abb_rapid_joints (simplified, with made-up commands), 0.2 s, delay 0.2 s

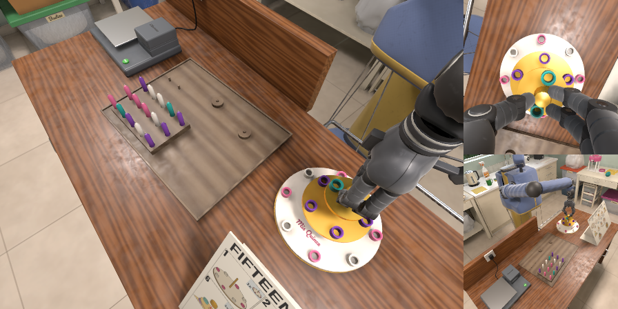R joints 112 6 -101 108 -75 19 166, 609 162 178, -1 0 -100, 90 44 -1, 17, tips 0 -20 176, 15 20 178, -15 19 178. Torso joints 575. Camera 898 178 594, -26 -43 -86, -85 52 0
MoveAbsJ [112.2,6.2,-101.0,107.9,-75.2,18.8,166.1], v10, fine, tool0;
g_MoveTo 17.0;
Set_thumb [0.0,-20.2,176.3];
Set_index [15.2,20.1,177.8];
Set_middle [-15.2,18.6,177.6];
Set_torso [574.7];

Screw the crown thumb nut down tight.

MoveAbsJ [116.0,5.4,-105.3,108.4,-69.9,20.9,153.7], v100, fine, tool0;
g_MoveTo 19.2;
Set_thumb [0.0,-21.8,176.4];
Set_index [15.2,21.6,177.8];
Set_middle [-15.2,20.1,177.6];
Set_torso [573.8];
